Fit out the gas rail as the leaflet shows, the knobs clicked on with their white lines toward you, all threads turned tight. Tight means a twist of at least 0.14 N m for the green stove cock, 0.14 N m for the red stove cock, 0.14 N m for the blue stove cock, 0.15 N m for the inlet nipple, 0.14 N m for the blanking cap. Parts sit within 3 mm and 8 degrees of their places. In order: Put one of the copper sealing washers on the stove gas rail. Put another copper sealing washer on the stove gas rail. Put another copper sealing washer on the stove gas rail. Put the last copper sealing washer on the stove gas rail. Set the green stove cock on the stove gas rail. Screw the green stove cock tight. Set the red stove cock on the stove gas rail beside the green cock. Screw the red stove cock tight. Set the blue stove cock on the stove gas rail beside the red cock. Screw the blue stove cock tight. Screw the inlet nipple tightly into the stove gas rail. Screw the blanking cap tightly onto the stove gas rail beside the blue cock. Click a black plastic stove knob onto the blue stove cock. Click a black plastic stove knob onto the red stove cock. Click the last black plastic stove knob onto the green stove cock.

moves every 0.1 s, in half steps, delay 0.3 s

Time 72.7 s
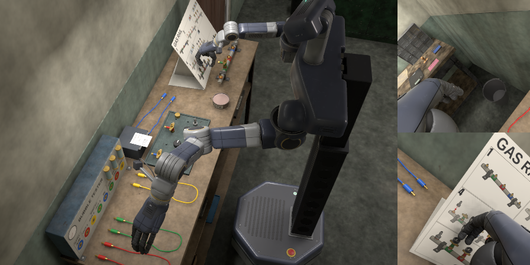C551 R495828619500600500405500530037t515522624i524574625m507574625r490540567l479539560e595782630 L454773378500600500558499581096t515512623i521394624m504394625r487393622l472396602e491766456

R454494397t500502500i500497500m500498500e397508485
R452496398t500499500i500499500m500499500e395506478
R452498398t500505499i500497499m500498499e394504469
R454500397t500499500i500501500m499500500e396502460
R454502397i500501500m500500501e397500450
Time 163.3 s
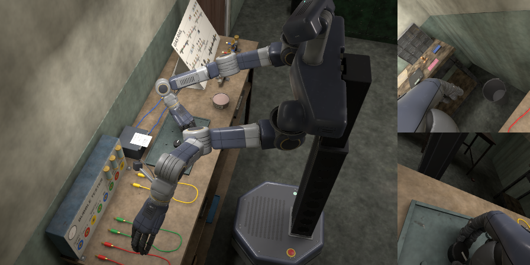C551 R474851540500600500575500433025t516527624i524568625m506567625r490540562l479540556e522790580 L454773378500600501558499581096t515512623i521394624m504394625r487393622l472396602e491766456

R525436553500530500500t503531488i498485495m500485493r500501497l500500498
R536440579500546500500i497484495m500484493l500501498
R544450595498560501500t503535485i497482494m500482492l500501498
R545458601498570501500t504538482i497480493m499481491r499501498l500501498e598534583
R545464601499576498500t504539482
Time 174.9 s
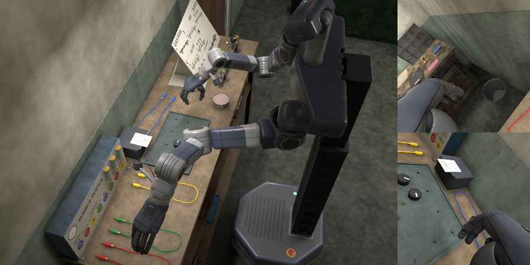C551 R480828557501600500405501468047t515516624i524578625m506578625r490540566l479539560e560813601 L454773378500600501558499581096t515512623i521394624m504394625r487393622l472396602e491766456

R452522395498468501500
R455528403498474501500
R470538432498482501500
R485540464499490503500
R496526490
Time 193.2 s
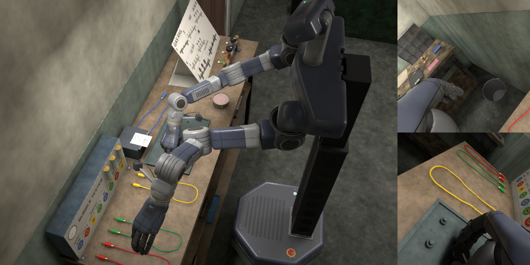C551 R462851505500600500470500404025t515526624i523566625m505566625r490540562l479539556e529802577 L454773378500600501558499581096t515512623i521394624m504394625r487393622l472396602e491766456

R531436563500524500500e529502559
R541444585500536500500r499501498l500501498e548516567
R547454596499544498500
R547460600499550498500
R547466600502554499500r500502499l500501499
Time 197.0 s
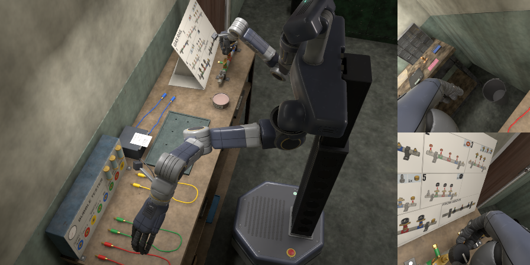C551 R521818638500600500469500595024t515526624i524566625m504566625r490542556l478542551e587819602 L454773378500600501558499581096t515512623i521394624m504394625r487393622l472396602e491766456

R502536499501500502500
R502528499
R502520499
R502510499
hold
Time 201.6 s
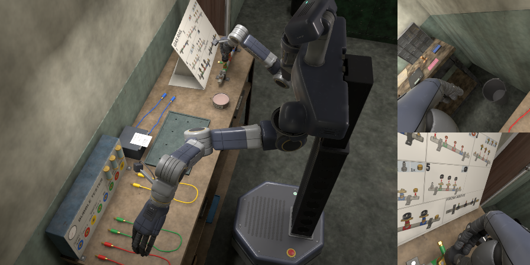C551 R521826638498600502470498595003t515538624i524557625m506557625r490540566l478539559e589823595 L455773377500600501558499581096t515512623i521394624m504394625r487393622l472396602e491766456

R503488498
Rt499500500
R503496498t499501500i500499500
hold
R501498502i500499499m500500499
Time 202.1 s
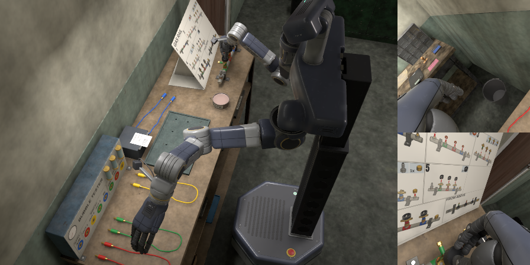C551 R520825639500600500470500595007t516536625i524558626m506557626r490540566l478539559e588822597 L454773378500600500558499581096t515512623i521394624m504394625r487393622l472396602e491766456

R501492502
R507484500500498500500e502492515
R531478505500488500500e520496506
R559476513500476500500t500496499i500505500m500504500e539504488
R586486522498460501500t500488499i500513500m500512500e553512463
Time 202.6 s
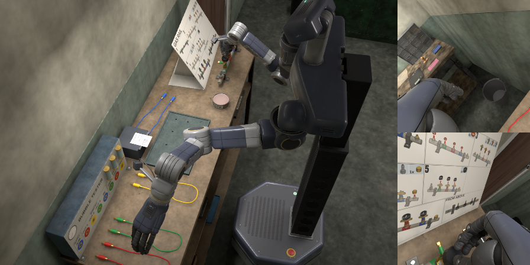C551 R521824639500600500470500595005t515536625i524556625m506557625r490540566l478539559e588821598 L454773378500600501558499581096t515512623i521394624m504394625r487393622l472396602e491766456

R601500532498446501500t500480500i500520500m500520500e542522446
R604510540500438500500t500475500i500524500m500524500e519522451
R600514544502436499500t500474500i500525500m500525500e504510476
R597514548502440499500m500517500e500498504
R593516549500446500500i500509500e498490524
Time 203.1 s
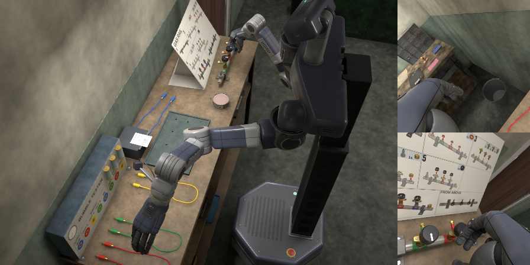C551 R541821645500600499439501579036t515521624i524573625m506573625r490540566l478539559e599825589 L455773378500600501558499581096t515512623i521394624m504394625r487393622l472396602e491766456

R575512543500460500500e493488530
R552508531502474499500e497488525
R528504516502488499500
hold
R502500499
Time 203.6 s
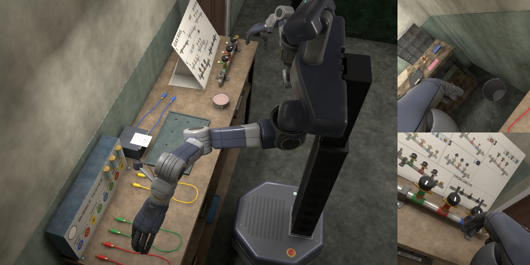C551 R564824657499600499409500542079t515499624i524594625m506594625r490540566l478539559e598823594 L455773378500600501558499581096t515512623i521394624m504394625r487393622l472396602e491766456

hold
hold
hold
hold
hold
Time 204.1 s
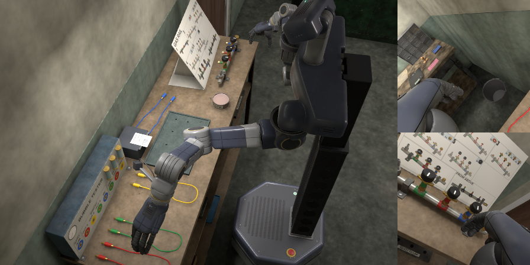C551 R566825658500600500408500540080t515499624i524594625m506594625r490540566l478539559e598822594 L454773378500600501558499581096t515512623i521394624m504394625r487393622l472396602e491766456

hold
hold
hold
hold
hold
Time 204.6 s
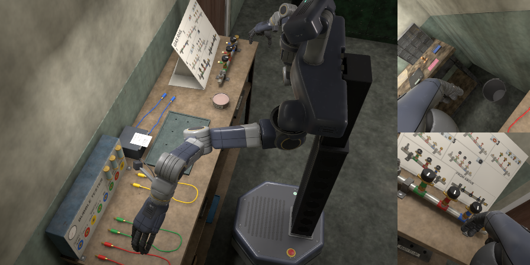C551 R566825658500600500408500540080t515499624i524594625m506594625r490540566l478539559e598822594 L454773378500600501558499581096t515512623i521394624m504394625r487393622l472396602e491766456

hold
hold
hold
hold
hold
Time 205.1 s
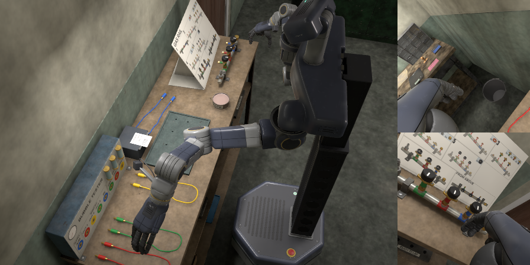C551 R566825658500600500408500540080t515499624i524594625m506594625r490540566l478539559e598822594 L454773378500600501558499581096t515512623i521394624m504394625r487393622l472396602e491766456

done
